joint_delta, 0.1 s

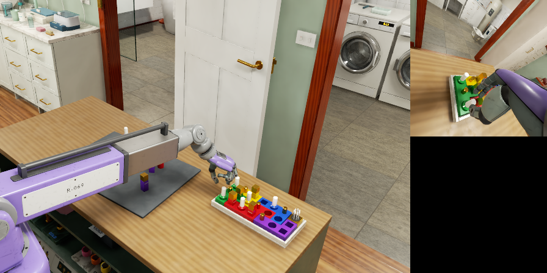R joints -7 84 171 -27 -57 48, 796 36 114, 0 -1 -100, 85 -52 1, 25, tips 15 28 122, 24 67 123, 6 67 123, -8 31 78, -18 32 70. Torso joints 702. Base. Camera 9 -794 982, 55 66 -52, 78 -62 5

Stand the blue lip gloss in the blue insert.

R464497470503507491501t500499500m500500499r500500499l500500500 B500500500
